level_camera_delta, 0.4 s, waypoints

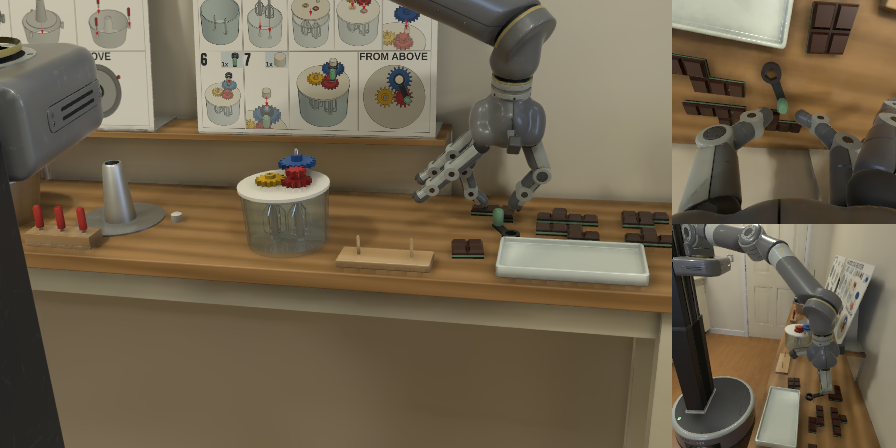R 234 468 1237, -4 98 18, -99 -6 12, 30, tips 0 -28 176, 30 124 158, 0 25 178, -30 122 159. Camera 523, -2 38 93, 100 5 0

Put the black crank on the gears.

R499523503500500500501t500500500i500501499m500500500r500504496
